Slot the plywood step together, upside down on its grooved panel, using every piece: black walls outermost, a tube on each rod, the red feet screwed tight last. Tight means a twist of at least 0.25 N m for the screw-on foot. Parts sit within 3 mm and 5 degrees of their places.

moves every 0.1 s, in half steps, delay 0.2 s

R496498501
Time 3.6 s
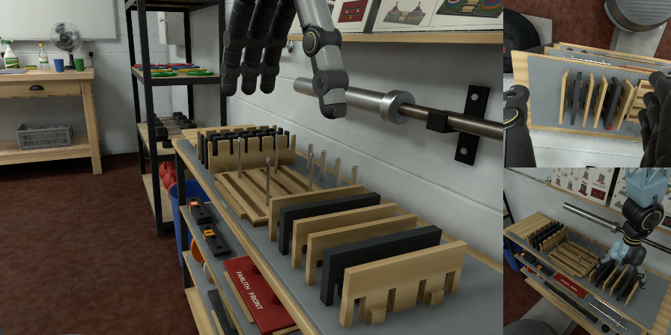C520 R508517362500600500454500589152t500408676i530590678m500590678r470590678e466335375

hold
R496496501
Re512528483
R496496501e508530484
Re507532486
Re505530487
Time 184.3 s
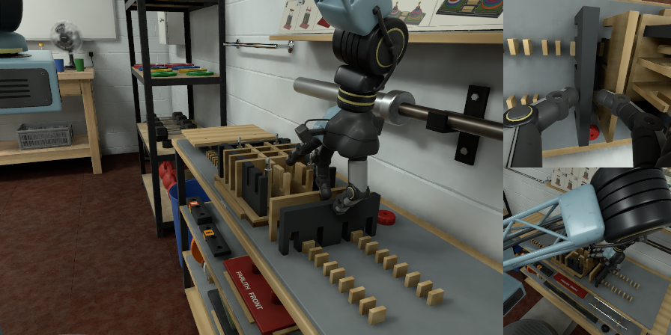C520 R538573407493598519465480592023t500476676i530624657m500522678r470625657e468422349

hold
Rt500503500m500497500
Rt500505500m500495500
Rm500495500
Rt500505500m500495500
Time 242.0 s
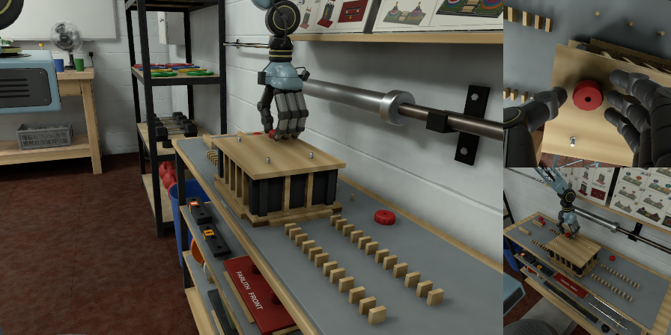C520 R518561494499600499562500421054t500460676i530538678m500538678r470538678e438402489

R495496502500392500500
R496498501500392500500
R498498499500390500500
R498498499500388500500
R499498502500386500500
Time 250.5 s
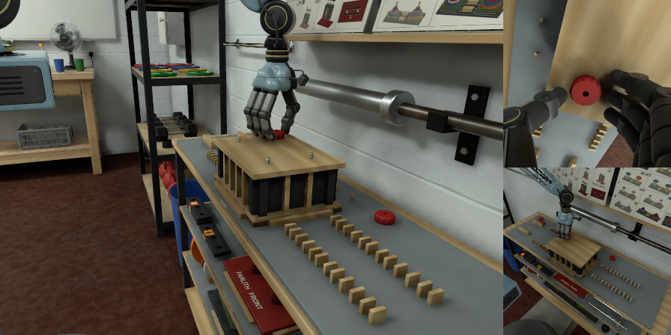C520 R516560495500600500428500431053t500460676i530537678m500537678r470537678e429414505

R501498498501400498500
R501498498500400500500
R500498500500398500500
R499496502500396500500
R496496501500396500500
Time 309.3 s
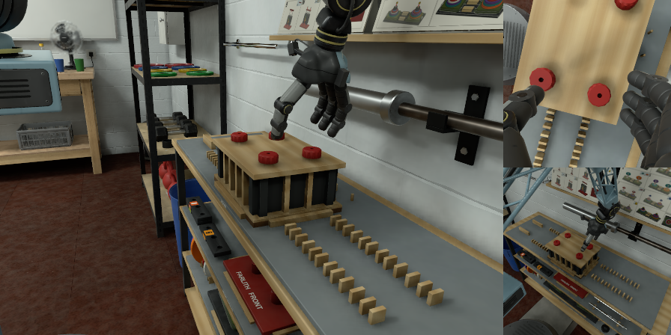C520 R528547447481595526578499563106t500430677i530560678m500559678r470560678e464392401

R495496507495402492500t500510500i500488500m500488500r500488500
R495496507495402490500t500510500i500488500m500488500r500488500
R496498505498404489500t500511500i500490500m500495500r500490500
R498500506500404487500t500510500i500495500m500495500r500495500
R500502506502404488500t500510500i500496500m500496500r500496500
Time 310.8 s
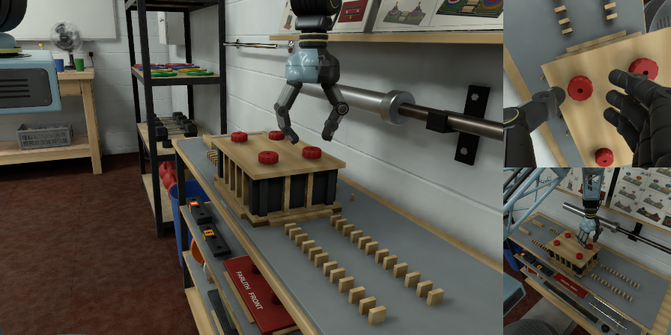C520 R532552449500600495401499488052t500460675i530535678m500536678r470536678e470399395

R506508507506452500500e534560448
R502504507502474501500e528548465
R499498502
hold
hold
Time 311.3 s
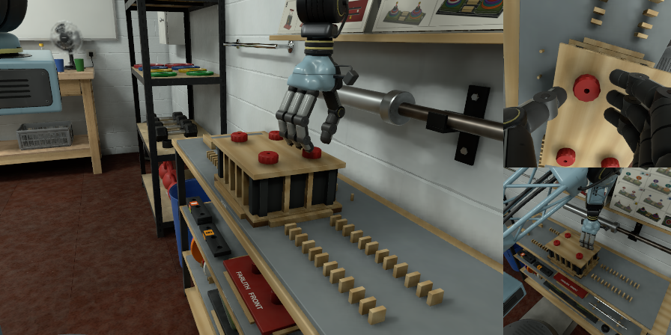C520 R534555450499600500417499445054t500460675i530537678m500537678r470537678e475407384

R496508501
R496520505503500499500
R496526505
R497522503t500501500i500498500m500498500r500498500
R496512501t500505500i500495500m500495500r500495500
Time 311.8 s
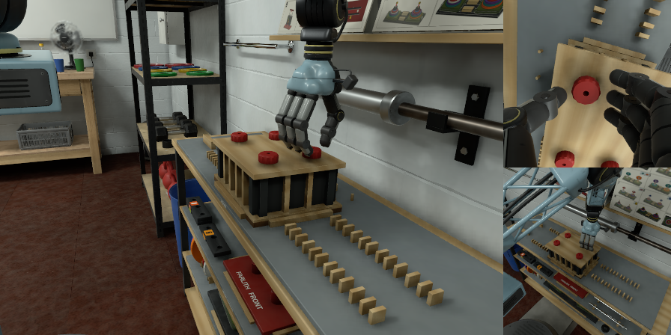C520 R534558450499600501416500445054t500460675i530537678m500537678r470537678e475409383

Rt500508500i500491500m500491500r500491500
Rt500510500i500495500m500495500r500495500
Rt500504500i500495500m500495500r500495500
Rt500499500i500499500m500499500r500499500
Rt500504498i500497499m500497499r500497499
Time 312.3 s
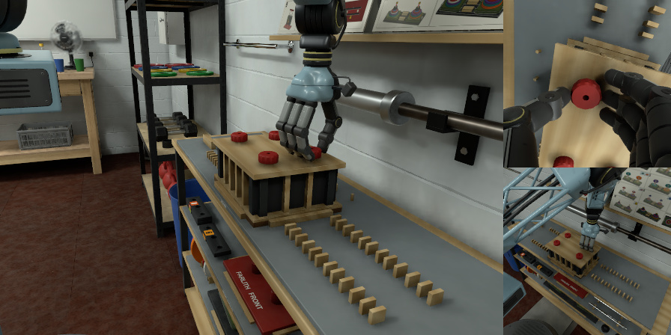C520 R534560450500600501416500445040t500467676i530531678m500530678r470530678e477410384

Rt500511497i500495499m500494499r500495499
Rt500518495i500491498m500491498r500492498
Rt500520494i500492498m500490497r500492498
Rt500518494
Rt500519494i500494499m500486497r500494499
Rt500517495i500496500
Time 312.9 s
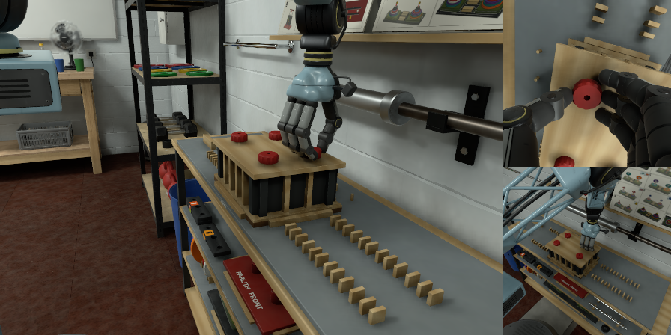C520 R534560451500600501416500445036t500470675i530522676m500529678r470522676e477410384

Rt500516495i500498500m500486497r500498500
R494496500500506500500t500513496i500501500m500489497r500501500
R494498500500538500500t500510497i500504501m500491498r500503501
R494498500500572500500t500508498i500505501m500492498r500505501
R494498500501594498500t500507498
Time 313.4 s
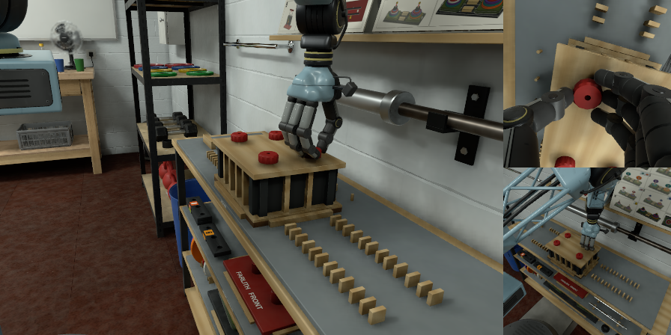C520 R534560451499600501416500446036t500470675i530517676m500529678r470517675e477410384

R493498502501600498500t500507499r500503501
R494498500500602500500t500508498m500491498
R496498501500602500500t500511497i500499500m500491498r500499500
R496498501498604499500m500491498
R493498502498604499500m500490498
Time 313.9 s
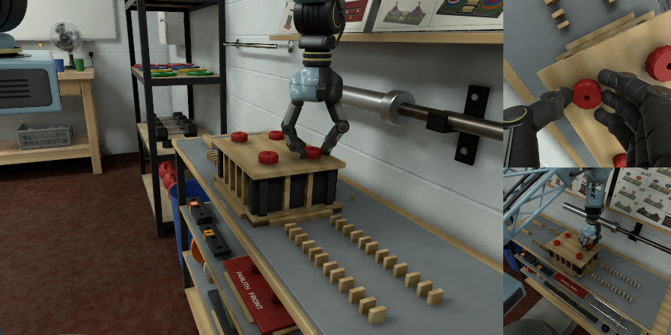C520 R534560450501600502402500520037t500469676i530522676m500529678r470522677e474403395

R493498502500606500500
R493498502500606500500t500510498m500490498
R495498502500608500500t500509498m500491498e514514533
R494498504500610500500t500507498i500501500m500492498r500501500
R492498504500612500500
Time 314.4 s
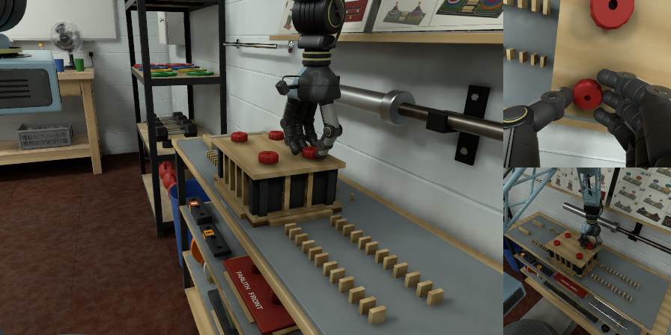C520 R534560450501600501457500590036t500470676i530521676m500529678r470521677e470397410

R494498504500614500500t500506499i500502501m500493499r500502501
R494498504497614501500m500492498
R494498504497614501500m500491498
R494500504500616500500m500492498
R494498504500616500500t500504499i500501500m500493499
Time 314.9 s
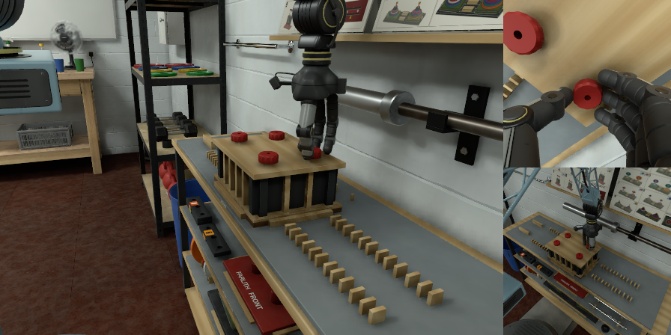C520 R534560450501600499551500586037t500470676i530523677m500530679r470523677e467394424

R495498502500618500500t500503499m500494499r500501500
R497500503498618499500t500502499i500502500
R497500503498620499500r500502500
R495500502500620500500r500501500
R495498502500618500500t500504499i500499500m500491498r500499500
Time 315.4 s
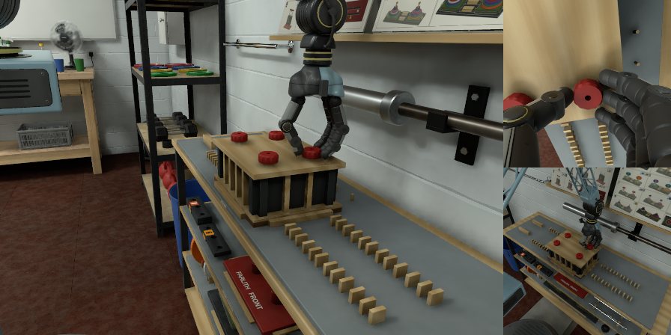C520 R534560450499600499600501500037t500470676i530524677m500530679r470524677e463394438

R495498502499614502500t500507498i500497499m500490497r500497499
R495500502499614502500t500508498m500489497
R495500502500614500500
R495498502498614499500t500506498i500499500m500490498
R493500502497612501500m500491498
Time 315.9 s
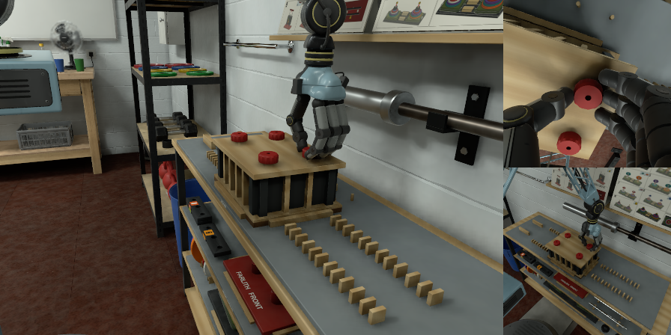C520 R534560450498600500550501414036t500470676i530523677m500530679r470522677e460396452

R493500502499612502500t500505499i500500501r500500501
R493500502500610500500m500492498
R493500502500608500500i500501500m500490498r500501500
R493500502500606500500t500504499i500501500m500492498r500501500
R493500502499604502500t500503499i500502500m500493498r500502500
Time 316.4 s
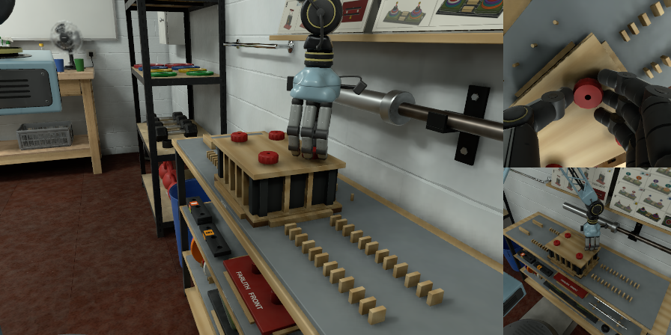C520 R534560450499600501454501411036t500470676i530522677m500530679r470522677e456399465

R495500502499600502500
R495500502497596501500i500501500m500494499r500501500
R495500502498574499500t500502500i500499500m500498500r500499500
R495500502500544500500t500501500i500499500m500501500r500499500
R496500501500518500500t500499500i500500499r500500499
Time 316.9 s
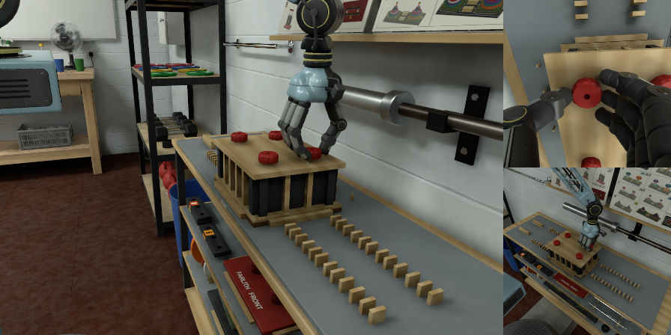C520 R534560450500600502402500482037t500469676i530524677m500528678r470524677e452405478

Ri500501500m500502500r500501500
Rt500499500i500502500r500502500
Rt500498500i500503501m500503500r500503501
Rt500494500i500508501m500506500r500508501
Rt500492500i500510501r500511501
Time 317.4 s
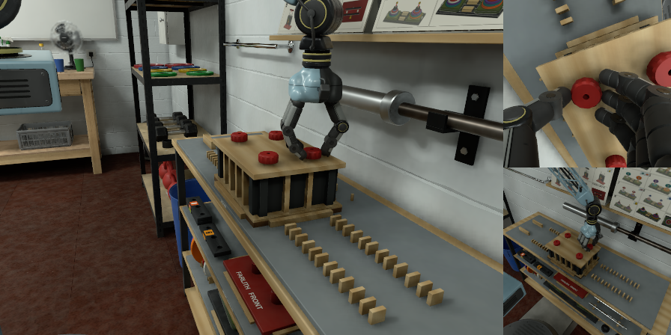C520 R534560450501600501400501502040t500467676i530524677m500530678r470524677e451407481

Rt500494500i500509501
Rt500499499i500506500r500506500
R497496501500486500500i500504500m500501500r500504500
R497496501500450500500t500501500i500503500m500502500r500503500
R497496501500416500500t500499500
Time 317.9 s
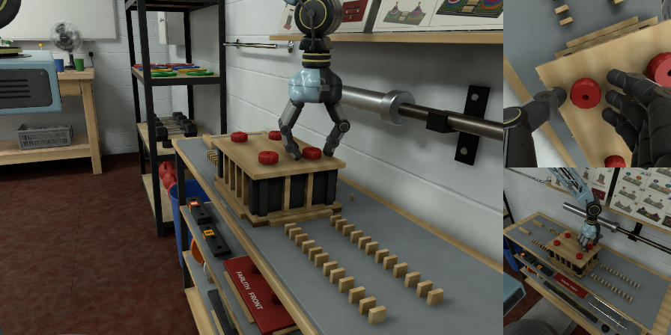C520 R534561450501600501400501502053t500460676i530535678m500536678r470535678e452407481

R497498501500400500500
R497496501501396498500
R497496501501394498500
R497496501500392500500
R497496501500392500500
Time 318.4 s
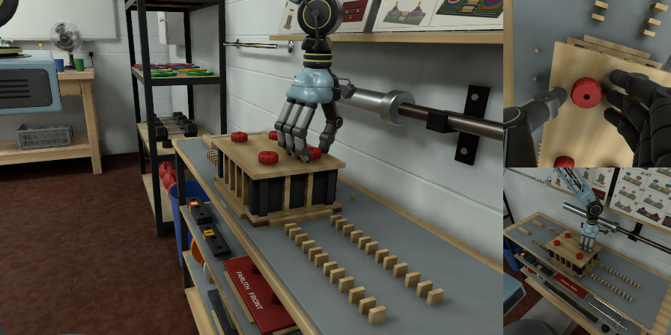C520 R534561450499600501422500438054t500460676i530537678m500537678r470537678e455402471

R497498501500392500500
R496496501501390498500
R496498501501388498500
R497496501500388500500
R497496501500386500500
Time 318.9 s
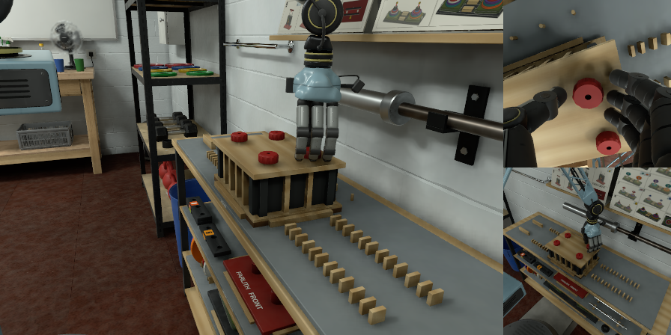C520 R534561450499600500507500400054t500460676i530537678m500538678r470537678e458397459

R497496501500386500500
R496498501500386500500
R497498501500386500500
R497498501500384500500
R497496501500382500500e545522423
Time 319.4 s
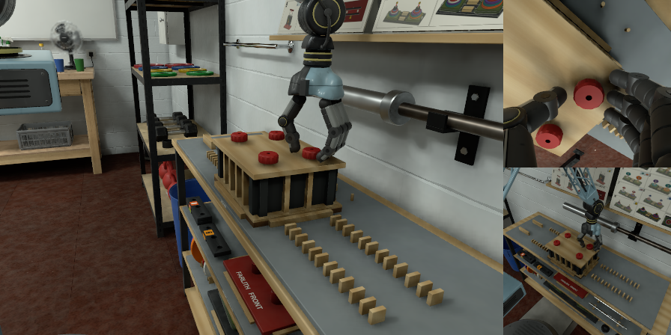C520 R534560450499600499589500454054t500460676i530537678m500538678r470537678e461395446

R497496501500384500500
R497498501500386500500
R497498501500386500500
R497498501500386500500
R497498501500386500500
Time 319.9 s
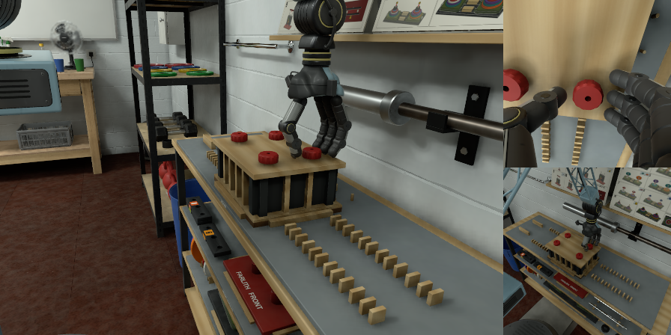C520 R534560450500600498585501553054t500460676i530537678m500538678r470537678e465394432

R497498501500386500500
R497498501500388500500
R496498501500390500500
R496498501500392500500
R497498501500394500500
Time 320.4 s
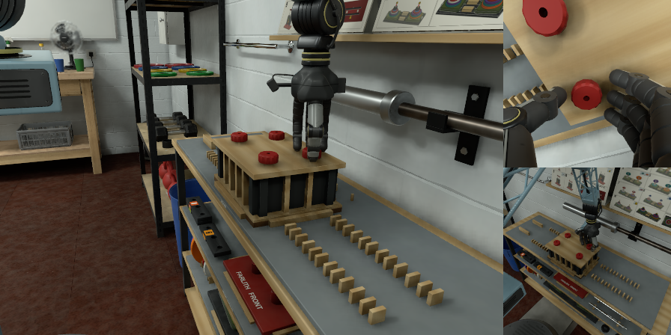C520 R534560451501600499498501600054t500460676i530537678m500538678r470537678e469396417

R497498501500396500500
R497500501500398500500
R497500501500400500500
R497498501500400500500e536560418
R496498501500400500500
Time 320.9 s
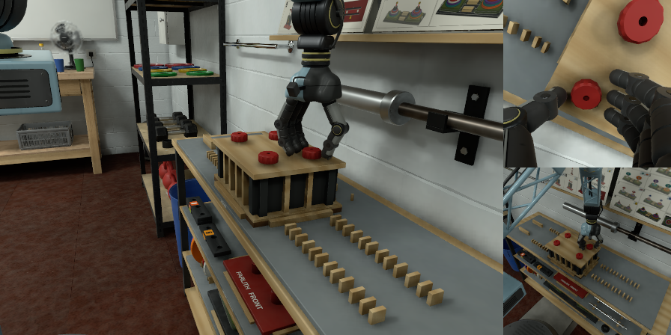C520 R534560450501600501418501557054t500460676i530537678m500538678r470537678e472400403

R497498501500402500500t500502500i500497500m500496500r500497500
R497498501500404500500t500506500i500494500m500493500r500494500
R497498503500406500500t500509500i500490500m500494500r500491500
R497498501500434500500t500510500i500495500m500494500r500495500
R497498503500472500500t500505500i500495500m500494500r500495500
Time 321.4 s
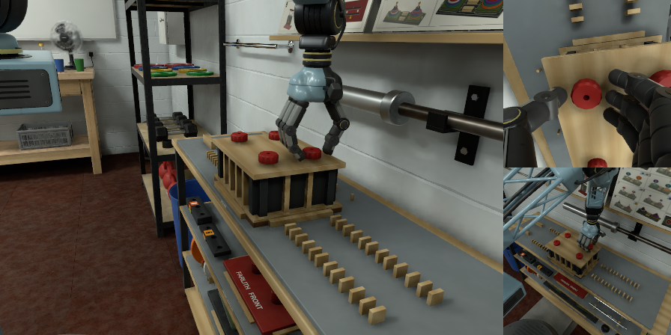C520 R534560450500600501404500472050t500461676i530535678m500535678r470535678e476407388

R497498503t500501500i500499500m500499500r500500499
Rt500507498i500496499m500496498r500497499
Rt500515495i500493498m500492497r500494498
R497498503500500500500t500520493i500491497m500490497r500492498
R496498501m500489497r500493498
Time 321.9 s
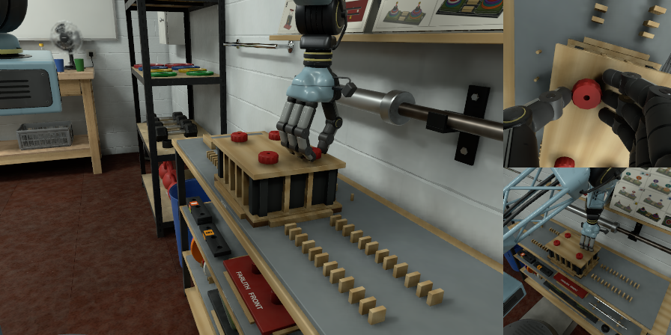C520 R534560450500600501416500446040t500467676i530528678m500530678r470529677e477410384

R494498500500502500500t500520494i500494499m500486497r500493499
R494496500500532500500t500519494
R493496502500568500500t500518494
R491498501501592498500t500516495r500500501
R492498499499598497500t500512497i500502501m500488498r500502501e506498525
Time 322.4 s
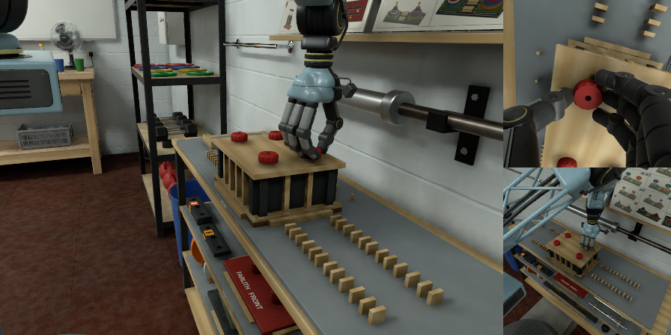C520 R534561451499600501412500452037t500471675i530518675m500531678r470518675e477410385

R492496499498600499500t500509498i500504501m500490498r500504501e507500528
R493498502500602500500t500508498i500505501m500492498r500504501
R492498504500606500500t500507498i500504501r500504501
R493498502500606500500t500506499i500503501m500493499r500504501
R492498504500606500500t500507498
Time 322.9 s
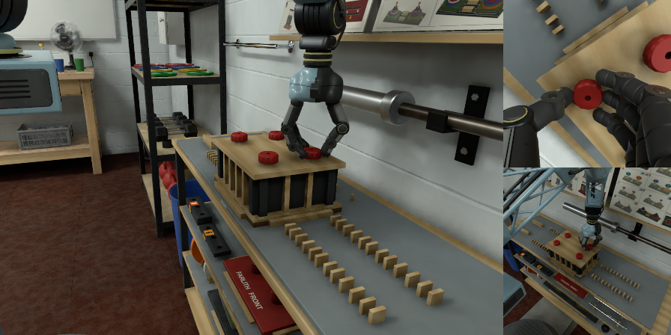C520 R534560450501600501406500533037t500470676i530520676m500530678r470521676e474403397

R495498502498606499500t500509497i500499500m500491498r500500499
R495498502498608499500t500510497i500499500r500499500
R494498504500610500500t500511497i500498500m500490498r500498500
R494498504500612500500r500498500
R494498504500614500500
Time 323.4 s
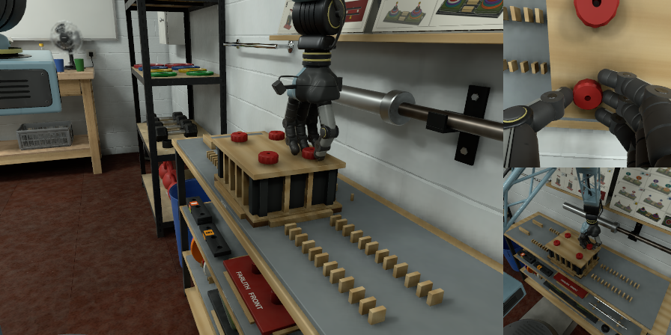C520 R534561450501600500471500596037t500469676i530522677m500530679r470523676e470397412

R494498504498616499500t500510498
R494498504498616499500t500507498i500501500m500492498r500501500
R496498505498616499500t500506498i500502500
R496498505500620500500t500504499m500493498r500502501
R496498505500622500500i500502500r500502501
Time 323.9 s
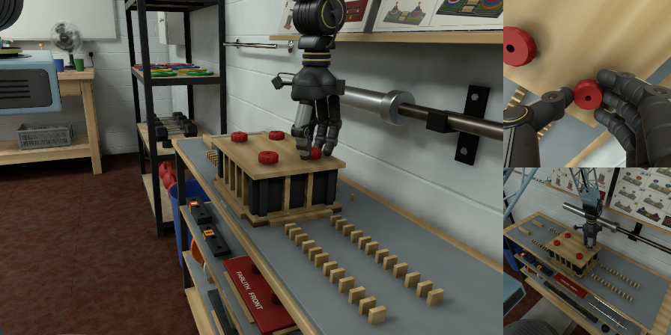C520 R534561450500600499565500576037t500470676i530521677m500531679r470522677e466394427

R497498503500622500500t500505499i500501500m500491498r500501500
R497498503498620499500t500506499m500490498
R497498503500620500500t500507498i500499500r500499500
R497500503500618500500r500499500
R497500501499616502500
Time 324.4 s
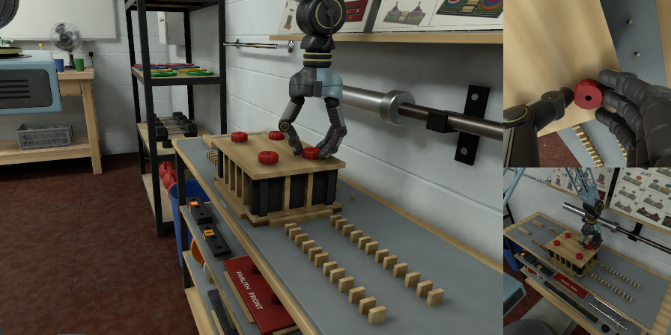C520 R534561450499600499598500481038t500470676i530523677m500531679r470523677e463394441

R495498502499614502500t500506498m500491498
R495500502498612499500t500505499i500501500r500501500
R496500501498612499500t500504499m500492498
R495500502500614500500e521538535
R493500502500612500500m500491498
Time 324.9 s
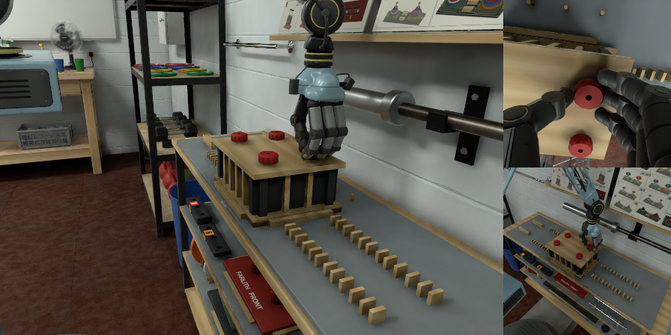C520 R534561451499600500534501406038t500470676i530522677m500531679r470523677e459396455

R494500500499610502500t500505499m500490498
R493500502499608502500t500507498i500499500m500490498r500499500
R492500504500606500500t500509498i500498500
R492500504500604500500
R492500504499602502500r500499500
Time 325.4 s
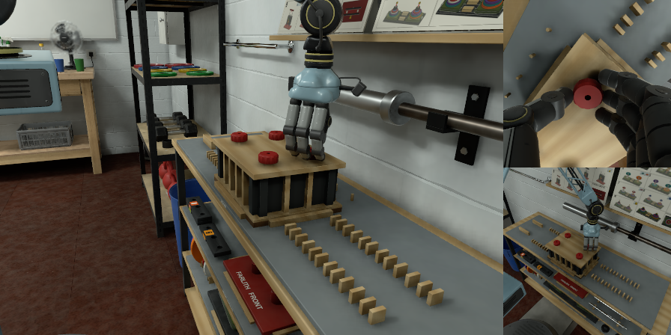C520 R534561450499600501440501420038t500469676i530523677m500530678r470524677e456400467

R492500504499598502500t500507498m500492498
R492500504500576500500t500503499m500497499
R492500504500546500500t500500499i500501500m500501500r500501500
R494500504499520502500t500500499
Rt500501500i500502500m500501500r500502500
